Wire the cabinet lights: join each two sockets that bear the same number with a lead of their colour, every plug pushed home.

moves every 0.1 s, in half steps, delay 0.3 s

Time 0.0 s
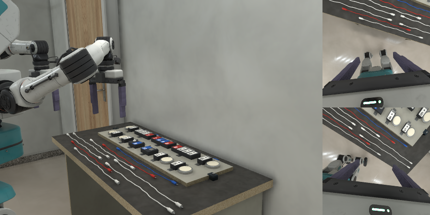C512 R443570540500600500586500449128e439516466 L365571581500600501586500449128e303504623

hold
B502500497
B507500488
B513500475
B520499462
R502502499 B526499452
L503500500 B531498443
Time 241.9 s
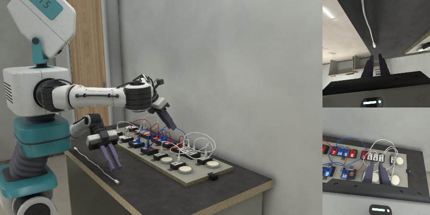C512 R507597587548582532557498418019e477544491 L448626535546558433582499557018e367613629

hold
hold
hold
L503522500e485508489
L504544499500498500500e472514476
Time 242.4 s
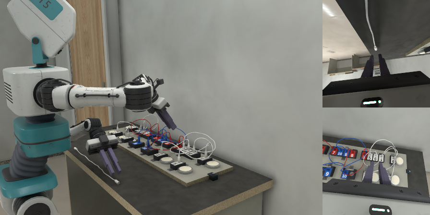C512 R507597587548582532557498418019e477544491 L448628535547557433582500557018e362616626

L502544499e472514476
L500530500e480510483
L500516500e489506491
Le496502495
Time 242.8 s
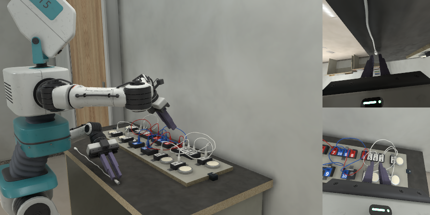C512 R507597587548582532557498418019e477544491 L448634535547557433582500558018e359617623

hold
hold
L501502502500500500482
hold
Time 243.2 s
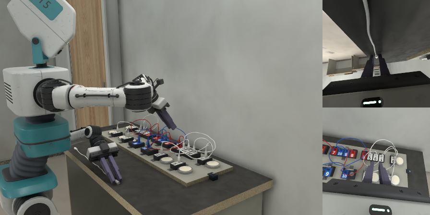C512 R507597587548582532557498418019e477544491 L448637535547557433582500558018e356619621

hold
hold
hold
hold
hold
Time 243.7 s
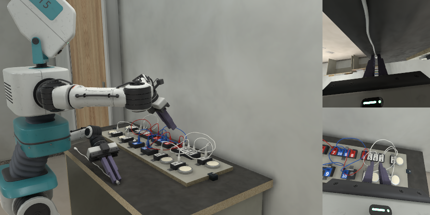C512 R507597587548582532557498418019e477544491 L449637535548557433582500558010e356619621

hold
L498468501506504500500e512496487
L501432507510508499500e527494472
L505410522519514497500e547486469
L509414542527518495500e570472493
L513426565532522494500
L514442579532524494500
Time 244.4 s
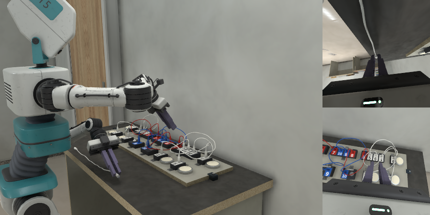C512 R507597587548582532557498418019e477544491 L449628537545561434584496554011e359618618

L515460589530522496500
L516474596530522496500e549448568
L517482598530522496500e541446573
L518488600532522494500
